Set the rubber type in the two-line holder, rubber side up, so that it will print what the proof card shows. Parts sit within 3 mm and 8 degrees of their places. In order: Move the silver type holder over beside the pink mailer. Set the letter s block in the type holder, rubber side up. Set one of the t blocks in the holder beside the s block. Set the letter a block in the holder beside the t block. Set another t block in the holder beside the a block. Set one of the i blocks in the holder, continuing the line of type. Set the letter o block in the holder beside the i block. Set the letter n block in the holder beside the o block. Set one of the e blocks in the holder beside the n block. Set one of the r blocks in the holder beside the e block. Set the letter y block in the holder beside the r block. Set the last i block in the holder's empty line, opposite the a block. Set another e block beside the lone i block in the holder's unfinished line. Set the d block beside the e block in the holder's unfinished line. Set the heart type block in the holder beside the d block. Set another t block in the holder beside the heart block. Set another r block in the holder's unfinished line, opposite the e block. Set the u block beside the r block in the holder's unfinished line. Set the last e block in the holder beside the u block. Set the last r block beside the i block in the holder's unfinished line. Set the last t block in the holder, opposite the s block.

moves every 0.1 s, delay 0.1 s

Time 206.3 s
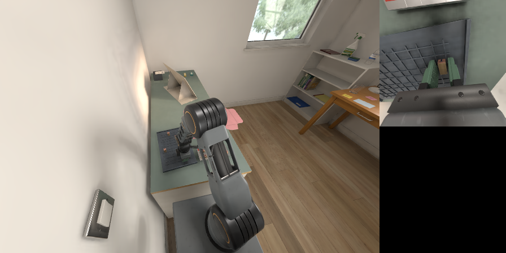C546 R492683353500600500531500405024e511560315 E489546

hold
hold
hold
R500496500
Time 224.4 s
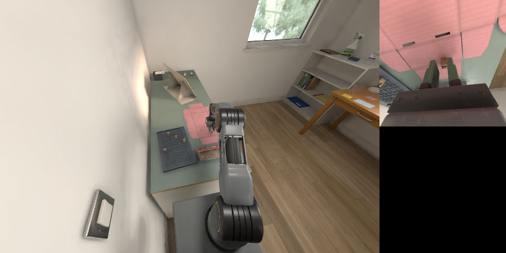C546 R540676410500600500599500516021e538584338 E489546

R500515500500499500500
R500511500500499500488
R500505500
hold
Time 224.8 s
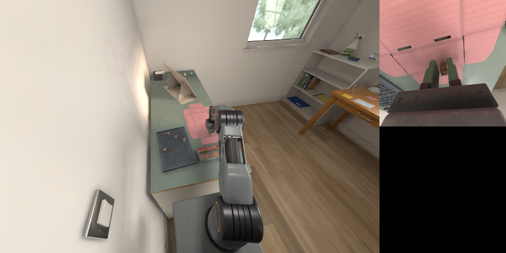C546 R541681411500600500599500517021e539587339 E489546

hold
hold
hold
R500499500
R500494500
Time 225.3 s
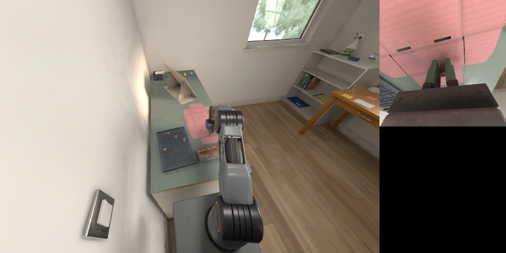C546 R541681411500600500599500517014e539587339 E489546

R500488500
R500478500
R500473499500501500500
R502479496500506500500
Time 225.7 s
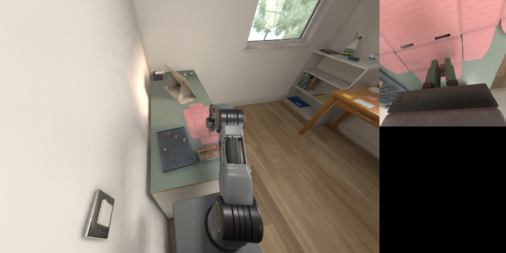C546 R541676411500600500599500517014e539584338 E489546

R505488490500512500500
R511493482500522501500
R516493473500532501500
R520496465499542500500
